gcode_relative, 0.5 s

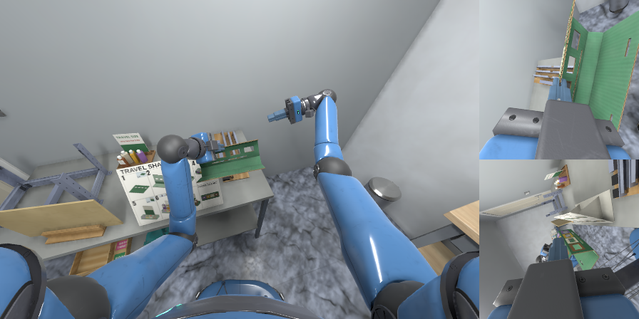R 701 -122 1222, -8 94 -34, -6 -34 -94, 0. L 558 84 1180, 67 -42 -61, -73 -22 -65, 2. Base. Camera 110 2 1601, 68 1 -74, 1 -100 0

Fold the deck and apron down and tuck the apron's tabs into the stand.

T2 G91 G1 X0.0 Y0.0 Z0.0 A0.0 B0.0 C0.0 S0.2
M100 (base) 13.4 58.7 -6.6
